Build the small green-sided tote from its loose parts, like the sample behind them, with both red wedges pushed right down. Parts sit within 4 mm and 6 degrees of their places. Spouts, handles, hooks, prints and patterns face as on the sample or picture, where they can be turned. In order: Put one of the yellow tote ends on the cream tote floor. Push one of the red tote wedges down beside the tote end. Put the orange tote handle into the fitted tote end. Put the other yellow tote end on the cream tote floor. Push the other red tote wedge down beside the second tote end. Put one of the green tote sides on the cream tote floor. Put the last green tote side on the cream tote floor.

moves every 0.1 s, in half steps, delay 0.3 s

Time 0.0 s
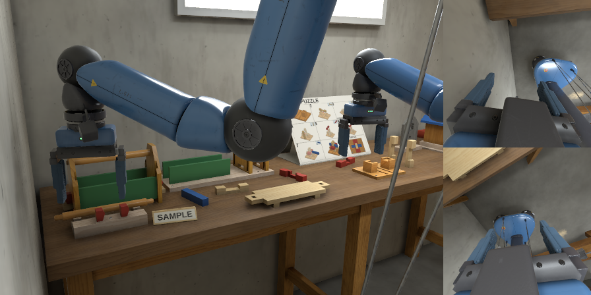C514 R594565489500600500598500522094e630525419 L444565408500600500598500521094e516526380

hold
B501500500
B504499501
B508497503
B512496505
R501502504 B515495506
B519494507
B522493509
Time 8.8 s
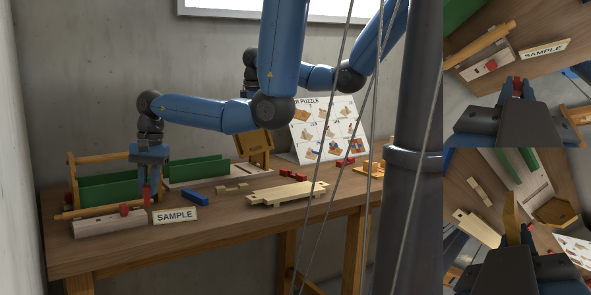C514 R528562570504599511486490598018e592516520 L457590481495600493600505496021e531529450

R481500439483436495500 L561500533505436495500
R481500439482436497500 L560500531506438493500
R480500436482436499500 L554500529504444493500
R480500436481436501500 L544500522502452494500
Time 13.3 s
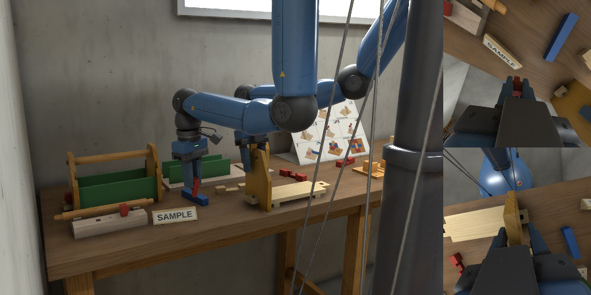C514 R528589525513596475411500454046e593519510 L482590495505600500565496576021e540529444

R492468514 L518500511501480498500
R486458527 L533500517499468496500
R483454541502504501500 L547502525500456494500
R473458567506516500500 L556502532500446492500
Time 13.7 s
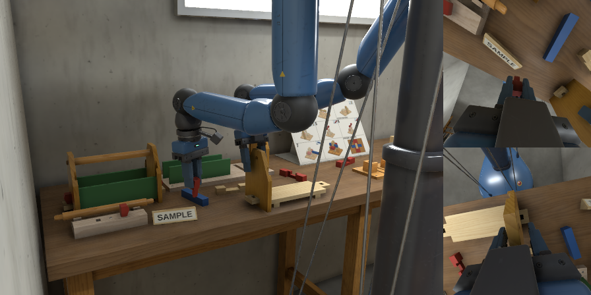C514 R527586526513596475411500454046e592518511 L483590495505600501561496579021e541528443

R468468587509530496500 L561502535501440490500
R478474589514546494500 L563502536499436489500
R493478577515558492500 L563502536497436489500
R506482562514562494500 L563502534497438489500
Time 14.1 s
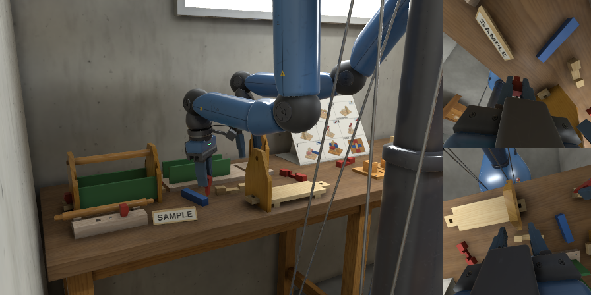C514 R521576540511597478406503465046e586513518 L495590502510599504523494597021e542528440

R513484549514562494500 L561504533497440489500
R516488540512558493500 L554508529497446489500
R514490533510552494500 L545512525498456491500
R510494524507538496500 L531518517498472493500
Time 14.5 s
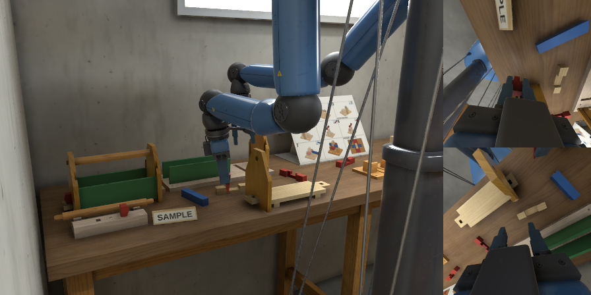C514 R521573554508598483401509505046e585511523 L507591509515599506481497598021e541528438

R506496514505524497500 L518518509499486496500
R502498507502512499500 L507510504
hold
hold
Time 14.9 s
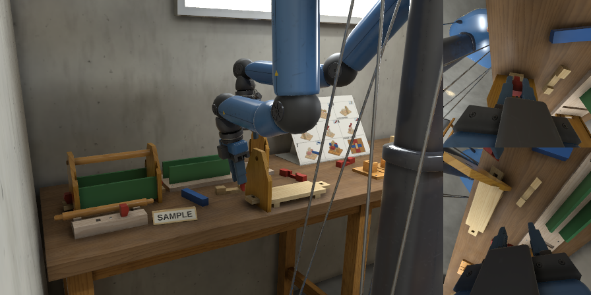C514 R523571560507599487409511539046e587511524 L516594514519598509454501589021e540528437

hold
hold
R505498505502508501500 L512504508
R507496512504520499500 L527508516
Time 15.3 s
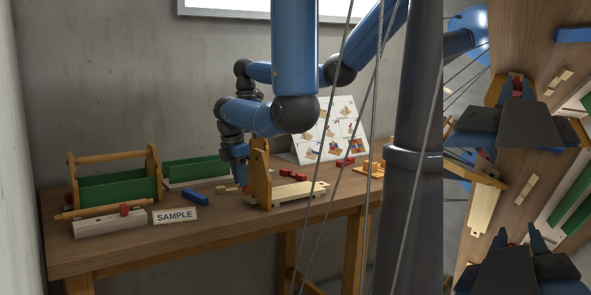C514 R524571561507599488410511543046e587511524 L516595514519598510453500588021e540528437

R511494522505536497500 L533512517502502501500
R514492531507548498500 L531516515502502499500
R517490536509556498500 L520518510
R520492539509562498500 L507518504
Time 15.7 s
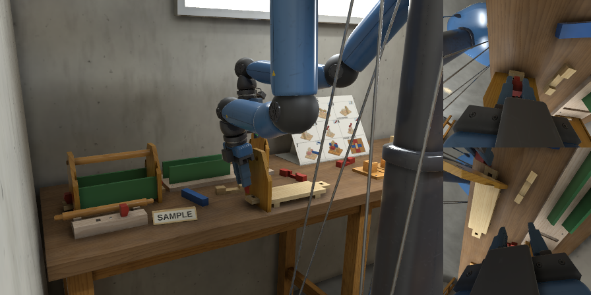C514 R525570562506599489416511552046e588512525 L520597516519598509454500589021e539528437

R520492541509564498500 L502520501
R519492538508562500500 L500520500
R519490538508562500500 L500524500
R520492541508564500500 L501534498
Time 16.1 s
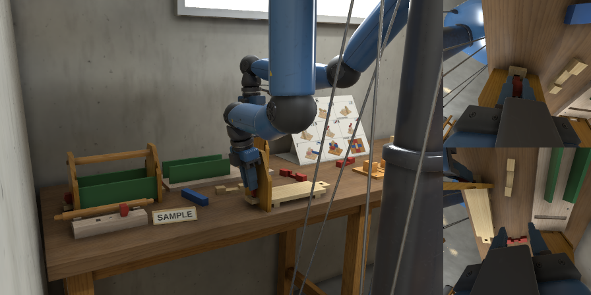C514 R529568571503600493447507584046e591513527 L524601518519598510454500589021e538528438

R517492542508562502500 L498538499
R515492544507562504500 L498540499
R515492544507562504500 L499538498
R517492542505562504500 L499534498
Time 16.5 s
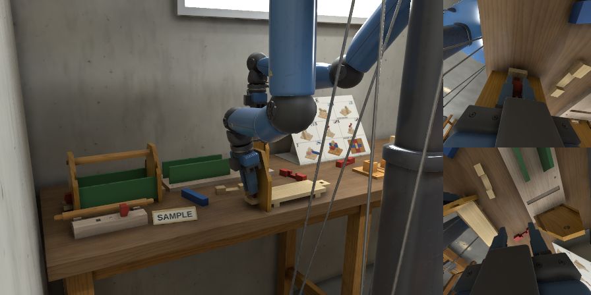C514 R533566579501600499493501600046e593513528 L524604518520597511454499589021e538528439

R516490546505564505500 L499536498
R513492551504564507500
R510496555504562507500
R509502556504560507500
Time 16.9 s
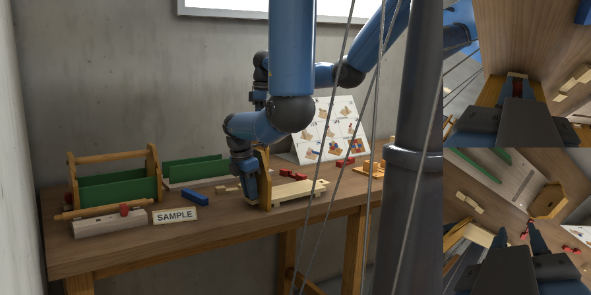C514 R537564588498600504540497592046e595513531 L524608518521597511454499589022e537528440

R504508553504554509500
R499514548504544509500
R497520532503528505500
R497520518501514502500
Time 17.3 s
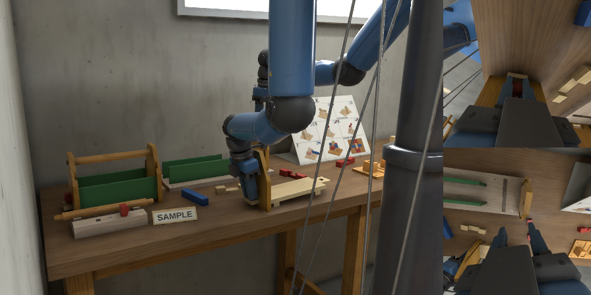C514 R540563599495599510578498563046e596511535 L524608518521597511454499589021e537528440

R497514510
R498506506500502500500
hold
hold
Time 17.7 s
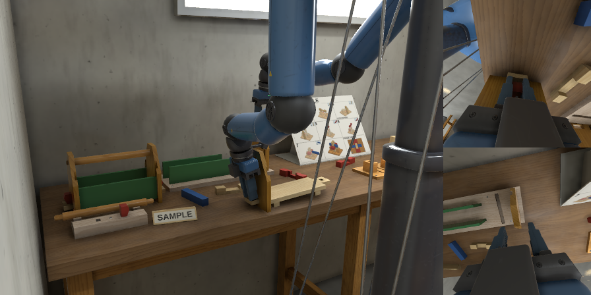C514 R540567605493599513588500547046e596510537 L524608518521597511454499589021e537528440

R496504505
hold
L500520500
L500506500
L500498500497498503521
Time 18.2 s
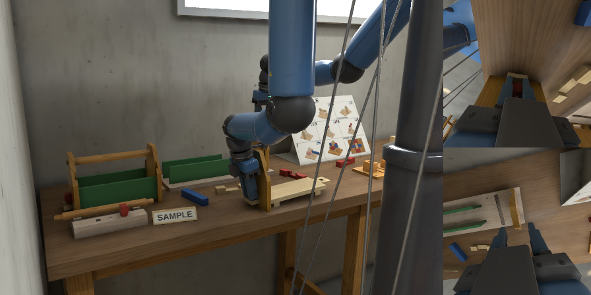C514 R540567605493599513588500547046e596510537 L524608518521597511454499589021e537528440

L500496500
L500498500500500500500
hold
hold
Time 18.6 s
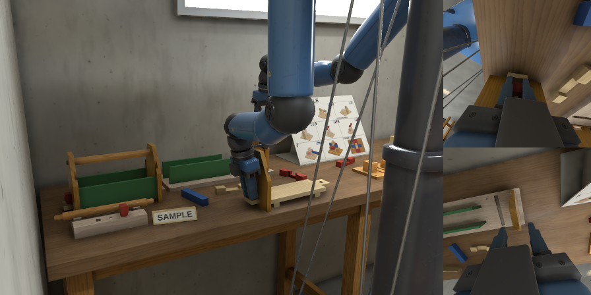C514 R540567606493599512588500547046e596510537 L524607519519598510454500589025e537529440

hold
L499492502
L496476499
L495462496
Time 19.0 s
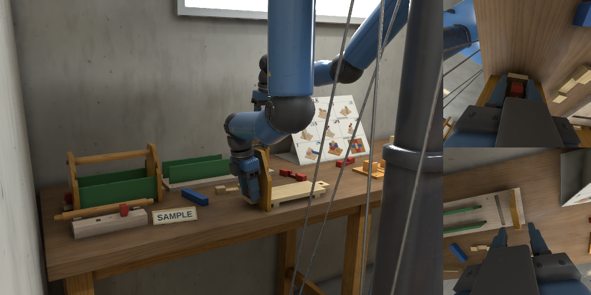C514 R540567605493599513588500547046e596510537 L524607518519598510454500589042e537528440

L493452496
L479454492499500502500
L460466487496500505500
L434478482493500509497
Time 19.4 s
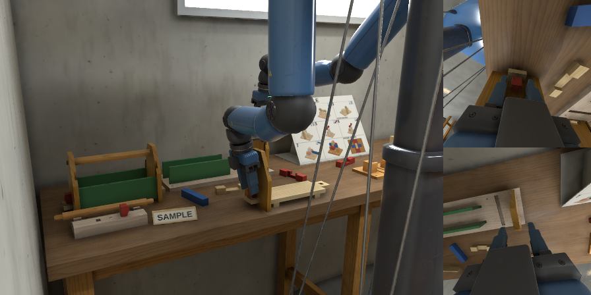C514 R540567605493599512588500547046e596510537 L523599518519598510454500589042e538528438

R500500500 L406488478492500514500
L387492473491500518500
L375494470490500522500
L370494467488500522500
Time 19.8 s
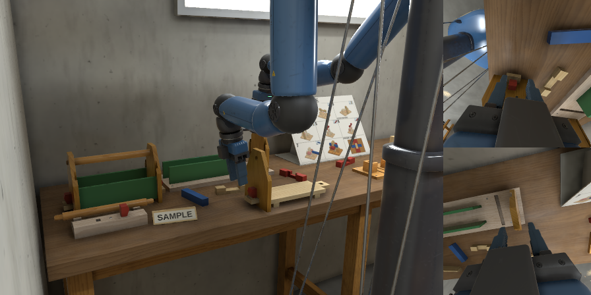C514 R540567605493599513588500547046e596510537 L509594514513599507454500589042e539528440

L370496467488500522500
L370496468487500523500
L370498468487500523500
L370498468490500522500
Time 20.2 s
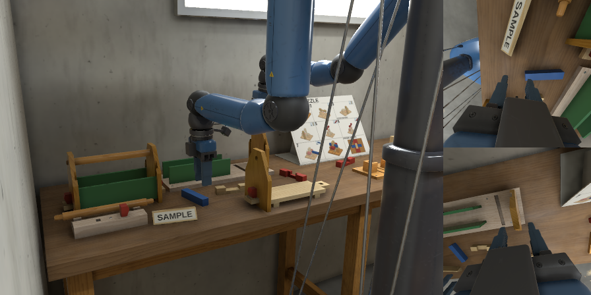C514 R540567605493599513588500547046e596510537 L477592506496600498454500589039e535529448

L374498468490500522500
L381498472488500520500
L394500477491500518500
L414502483493502517500
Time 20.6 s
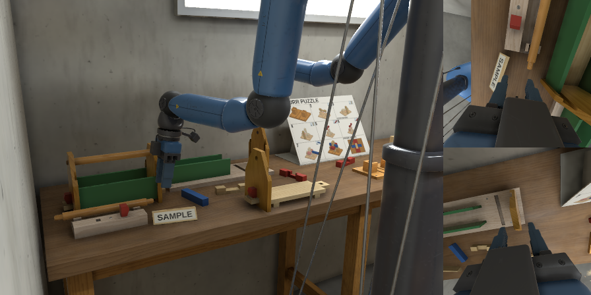C514 R540567605493599513588500547046e596510537 L452592500482598490453500588039e525528456

L433508488494502513500
L452514493495500509500
L476518498
L492516498
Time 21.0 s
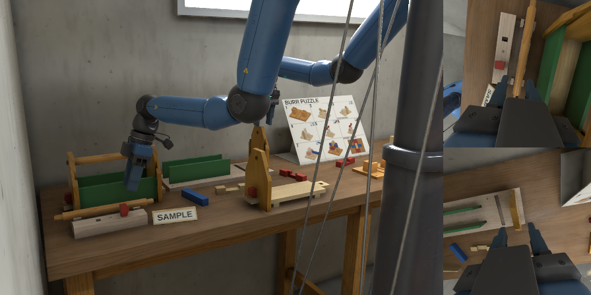C514 R540567605493599513588500547046e596510537 L433593495472595485454500589039e516526461

hold
L500500500
hold
hold
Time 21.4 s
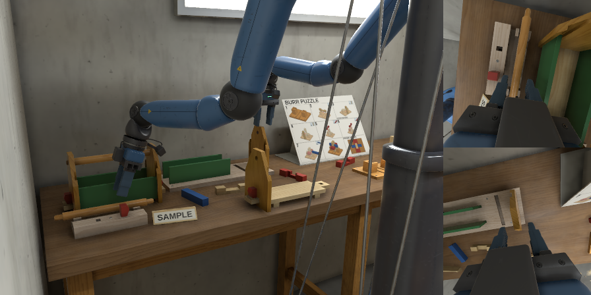C514 R540567605493599513588500547046e596510537 L429596495470594484454500589039e513525462

R500514500 L500518500
R500532500 L500536500
R500552500501500498500 L498548499
R500566500 L498552499500500500461
R500562500501502498500 L500544500
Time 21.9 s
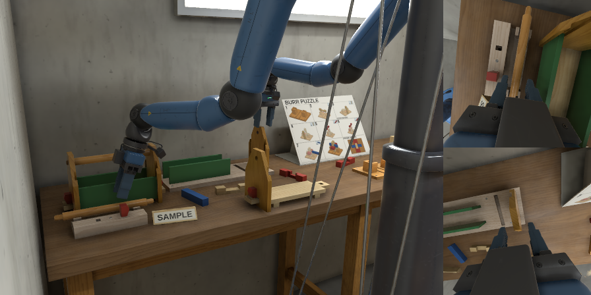C514 R540571605493599512588500547046e596510537 L429600495470594484454500589039e512525463

R500550500500502500460 L500530500
R500534500500500500460 L502514499
R500524500500500500460
R500512500502500501460 L500504500
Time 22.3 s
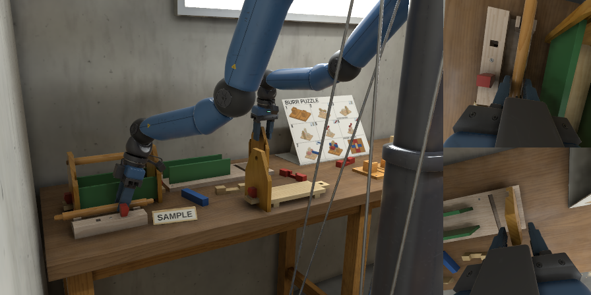C514 R540584605495599512589499546046e594508539 L429609495470594483453501588021e509524465

R500504500502500501472
hold
hold
hold
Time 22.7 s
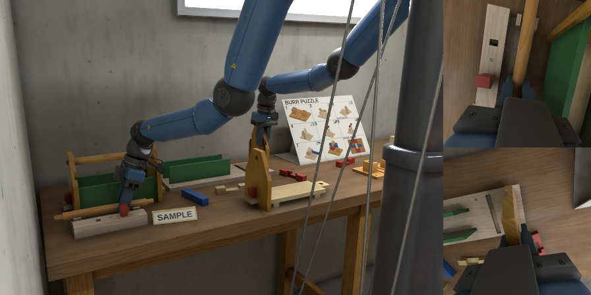C514 R540587605494599513589499546018e593507539 L429609495470594484453500588020e509524465

hold
L500488500
L502468501
L509442505499504502500
L522422510499510502500
L545406518498520499500
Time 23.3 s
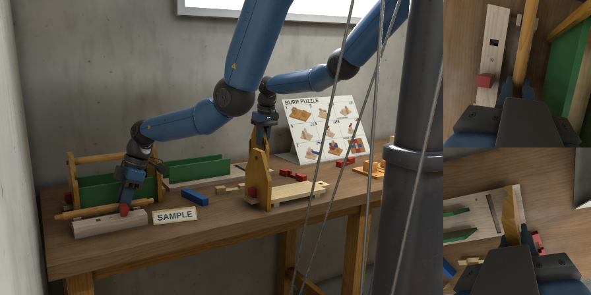C514 R540587605494599513589499546018e593508539 L429608495470594484454500589020e511524464

L567400529496530499500
L582406533496538499500
L592414534494544498500
L601424532492550498500
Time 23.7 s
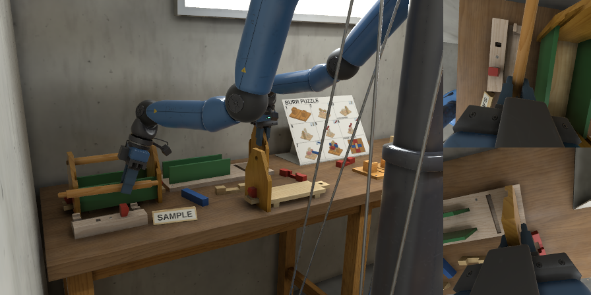C514 R540587605494599513589499546018e593507539 L438587499467594488467501594020e521527458

L607434532493554496500
L613444533491558493500
L617454534488562492500
L613468533488564491500
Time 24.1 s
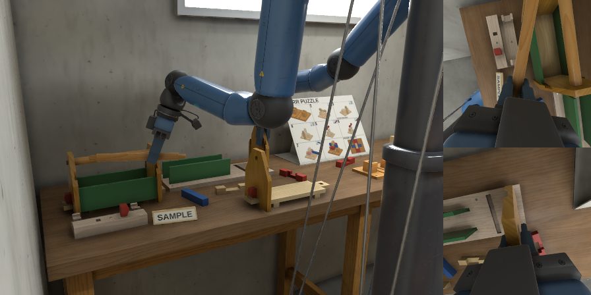C514 R540587605494599513589499546018e593507539 L457571505465594495499505600020e533529450

L607478533489564489500
L603486534489566487500
R500498500 L599492533489566487500
R500484500 L596494535491566487500
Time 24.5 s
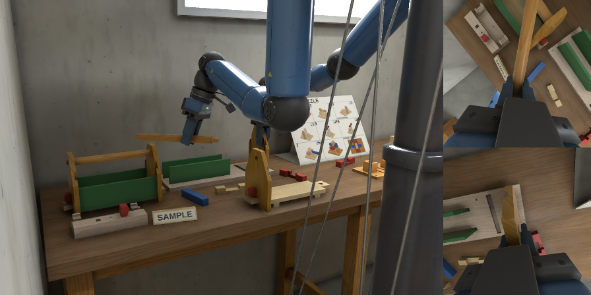C514 R540587605494599513589499546018e593508539 L485562514471596503550512586020e537529444

R502466499 L596494537493566488500
R517446492 L598492537495566488500
R539434480501498498500 L600490538495566488500
R564436464501494498500 L598488537497566489500
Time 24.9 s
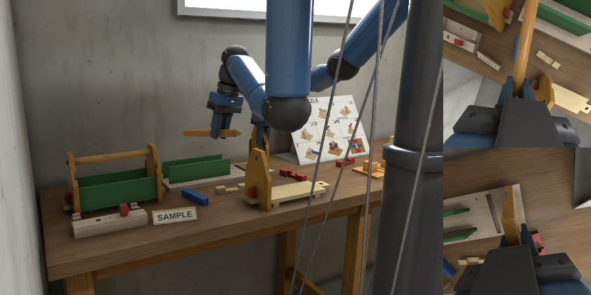C514 R540585605495599513589499546019e594509538 L503560520481598507582512555020e536529443

R584444452502494499500 L594488536499564489500
R596454443502494499500 L590494533501562490500
R606464438501492496500 L589502531503564490500
R611478435501492496500 L582512525505566489500
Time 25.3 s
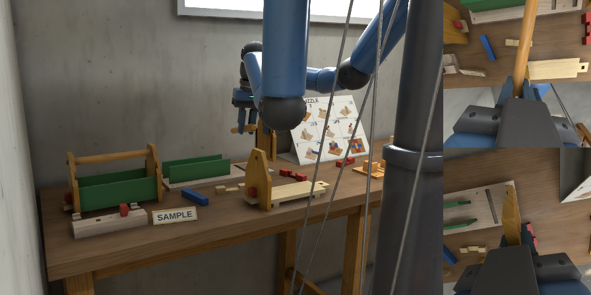C514 R550572599495599513587498548018e606519527 L524558529494599510599506509020e534529449

R614490434501494496500 L574524518506566487500
R612498431501496496500 L563536513510566486500
R609504426 L554544507514564487500
R597510417500502500500 L545550502514558487500
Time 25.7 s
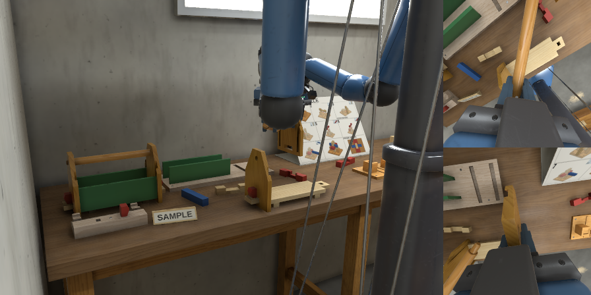C514 R577565584496599515585495553018e622527510 L545561535509599512589498455020e535529452

R585514409499506504500 L535552499514552487500
R565522414496510505500 L522550496513542491500
R543530425495512505500 L510548492512530493500
R520532450497508503500 L500538494507518496500
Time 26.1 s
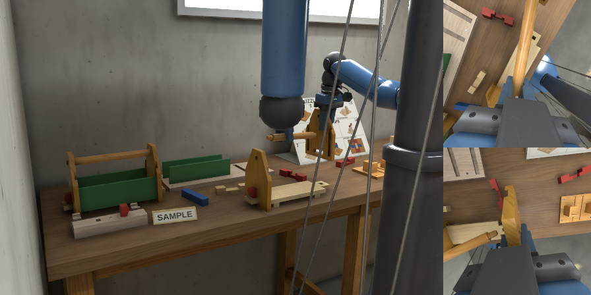C514 R599567566495599515585496552018e635528487 L555571536524596514560497420020e535529449

R503528474499504502500 L495526496502508499500
R499518489 L496514499
R499506498 L498504499
hold
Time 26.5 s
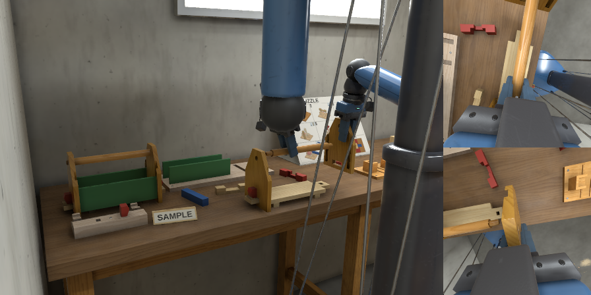C514 R605573554494599513588500547018e641526474 L556579535530594516547500412020e534529446

hold
hold
hold
hold
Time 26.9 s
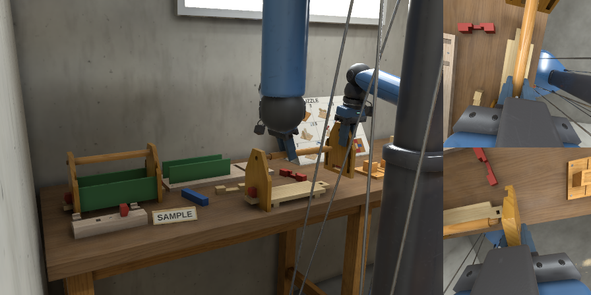C514 R605575554494599513589500546018e641526474 L555581535530594515546500411020e534529446

hold
hold
R495508496 L497498497502500499500
R487520494 L493496496
R478532490 L491498495
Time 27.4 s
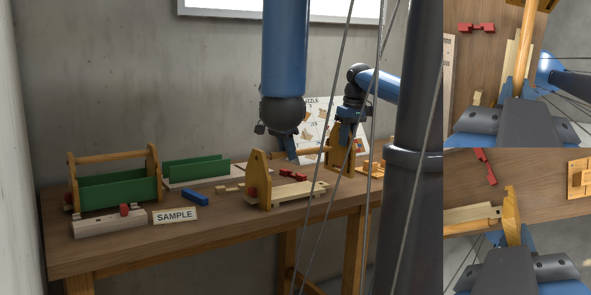C514 R605575554494599513589500546018e641526474 L556581535530594515546500411020e534529446

R472540488499500502500 L491500495
R472542488 L495500496
R476538489 L496498499
R484528491
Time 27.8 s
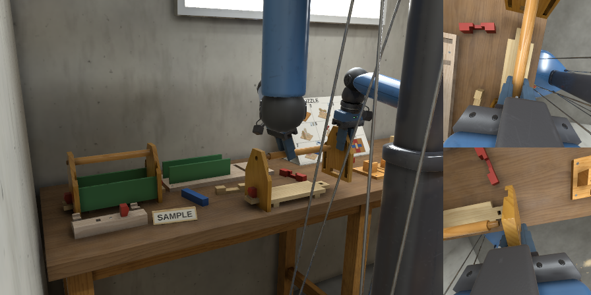C514 R601580552494599513589500546018e643526475 L554580534530594516546501411020e534529444

R491518495 L499500498
R491508495 L497500497
R489500493
R489500493 L499498498
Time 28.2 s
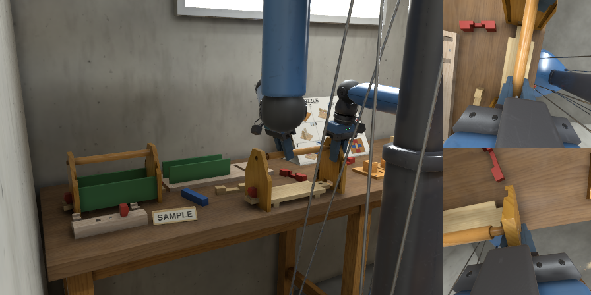C514 R596588550493599512589500546018e644526476 L553580534530594516546500411020e534529444

R489500493 L497498497
R488500492 L495500496
R488498492 L495500496
R484498491 L493498496
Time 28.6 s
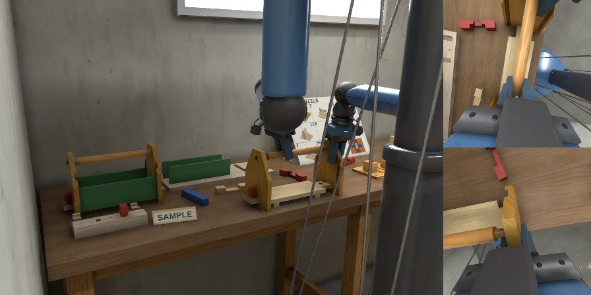C514 R594589549493599513589500546018e645526477 L553580533530594516547501411020e534529444

R481498493 L489498495
R482498491 L489500493
R480498488 L489500493
R480498490 L489500493
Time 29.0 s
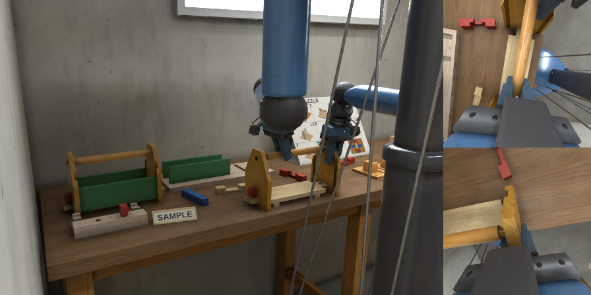C514 R591589547493599512589500546018e645526478 L551580532530594516547500412020e535529443

R484498491 L489498493
R487500494 L493498496
R491500495 L497500497
R495498496 L499500498
